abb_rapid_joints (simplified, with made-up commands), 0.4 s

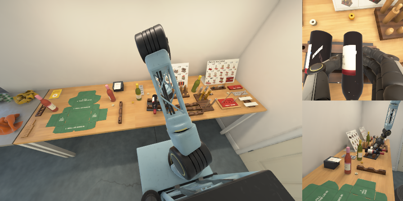R joints -15 45 -26 133 -24 -26 131, 639 -104 70, 47 -14 -87, -27 -96 0, 50, tips 0 -37 175, 30 35 178, 0 36 178, -30 29 178. Torso joints 577. Base. Camera 14 186 922, 61 -14 -78, -23 -97 0
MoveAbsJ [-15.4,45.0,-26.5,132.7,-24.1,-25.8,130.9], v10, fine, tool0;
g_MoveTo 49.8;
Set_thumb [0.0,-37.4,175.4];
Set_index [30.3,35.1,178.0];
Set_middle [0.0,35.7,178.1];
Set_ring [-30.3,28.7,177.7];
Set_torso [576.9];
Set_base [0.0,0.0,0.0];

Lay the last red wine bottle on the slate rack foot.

MoveAbsJ [-15.4,45.5,-26.3,132.6,-23.8,-26.1,130.8], v10, fine, tool0;
g_MoveTo 35.2;
Set_thumb [0.0,-11.1,167.5];
Set_index [30.3,18.7,173.7];
Set_middle [0.0,19.2,174.2];
Set_ring [-30.3,18.0,174.8];
Set_base [0.1,0.0,0.0];
